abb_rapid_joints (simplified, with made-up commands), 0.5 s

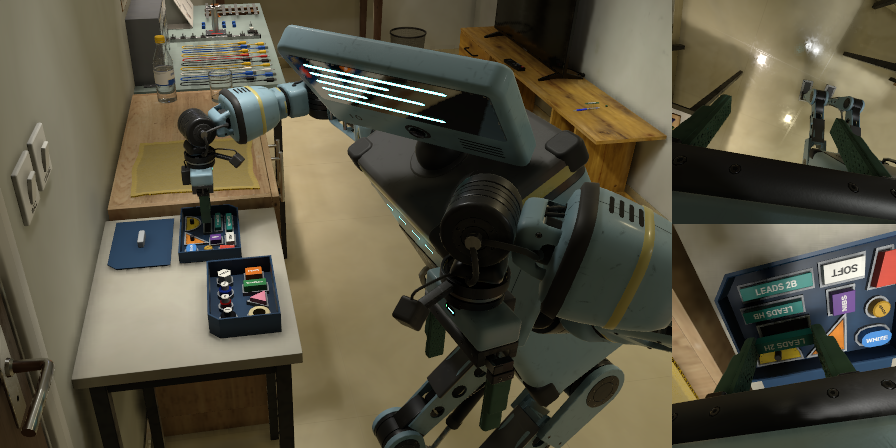R joints 112 92 -86 99 -90 84 19, 403 -574 833, 0 0 -100, 21 98 0, 59. L joints 47 116 19 128 133 -100 42, 297 362 1095, 0 0 -100, 0 -100 0, 110. Torso joints 342. Base. Camera 636 839 1641, -32 -80 -52, -93 37 0
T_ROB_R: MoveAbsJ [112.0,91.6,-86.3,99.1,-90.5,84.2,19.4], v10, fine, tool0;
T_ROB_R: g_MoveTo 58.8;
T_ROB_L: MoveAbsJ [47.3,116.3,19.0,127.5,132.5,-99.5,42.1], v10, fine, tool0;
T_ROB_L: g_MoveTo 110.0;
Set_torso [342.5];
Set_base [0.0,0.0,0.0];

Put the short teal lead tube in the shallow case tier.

T_ROB_R: MoveAbsJ [109.0,90.9,-88.1,98.5,-91.2,79.5,20.0], v60, fine, tool0;
T_ROB_R: g_MoveTo 49.1;
